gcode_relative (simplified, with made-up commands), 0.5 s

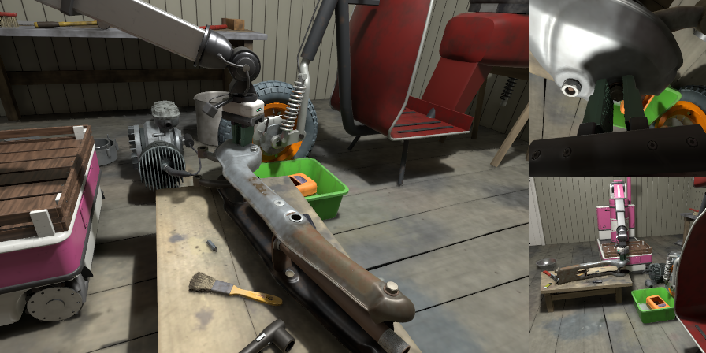R 833 -135 370, 0 0 -100, -58 82 0, 15. Camera 615 -859 666, 32 82 -47, 94 -34 4

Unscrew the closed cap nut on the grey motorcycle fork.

G91 G1 X0.1 Y-0.1 Z3.4 A0.0 B0.0 C40.1 S0.2
